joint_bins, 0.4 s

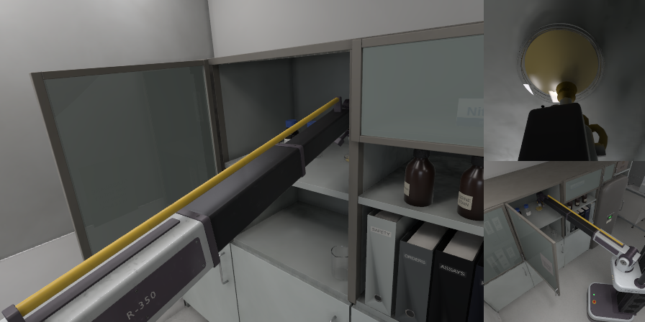R joints 37 97 311 317 1 -87 1, 958 -677 1133, 14 -10 -99, -61 -79 -1, 40. Torso joints 692. Camera -153 -324 1504, 95 6 -30, 3 -99 -9

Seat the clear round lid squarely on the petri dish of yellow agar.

128 129 125 125 127 134 129 255 128
